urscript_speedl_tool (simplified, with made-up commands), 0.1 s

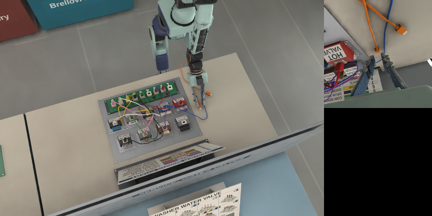R 265 1500 631, 19 77 -61, 96 0 29, 24. Base. Camera 1550, 3 93 37, 100 -3 0

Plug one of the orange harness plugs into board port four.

speedl(in_tool([0.003, 0.012, 0.024, 0.18, 0.01, 0.23]), a=5)
rq_move(210)
set_base([0.000, 0.000, 0.00])
